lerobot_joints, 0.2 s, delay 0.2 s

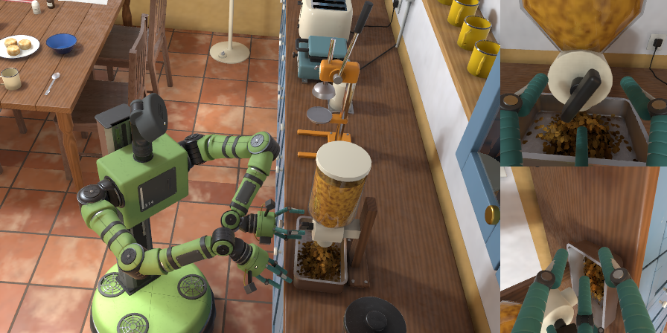R joints 91 11 -61 66 -112 65 71, 684 58 151, 60 52 -60, -7 -72 -69, 41. L joints 121 21 -124 107 -143 113 150, 593 232 173, 70 71 0, 62 -61 50, 87. Torso joints 595. Camera 1272 -708 1501, -51 52 -69, 67 74 6
{"right_j1.pos": 90.7, "right_j2.pos": 10.6, "right_j3.pos": -60.9, "right_j4.pos": 65.6, "right_j5.pos": -112.1, "right_j6.pos": 64.7, "right_j7.pos": 71.1, "right_grip.pos": 40, "left_j1.pos": 121.3, "left_j2.pos": 21.4, "left_j3.pos": -124.1, "left_j4.pos": 107.4, "left_j5.pos": -142.9, "left_j6.pos": 113.4, "left_j7.pos": 149.5, "left_grip.pos": 85, "t1.pos": 595.2}

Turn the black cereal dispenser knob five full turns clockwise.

{"right_j1.pos": 90.7, "right_j2.pos": 10.5, "right_j3.pos": -60.9, "right_j4.pos": 65.6, "right_j5.pos": -112.1, "right_j6.pos": 64.7, "right_j7.pos": 71.1, "right_grip.pos": 40, "left_j1.pos": 121.2, "left_j2.pos": 21.5, "left_j3.pos": -124.0, "left_j4.pos": 107.5, "left_j5.pos": -143.1, "left_j6.pos": 113.5, "left_j7.pos": 149.9, "left_grip.pos": 47, "t1.pos": 595.2}
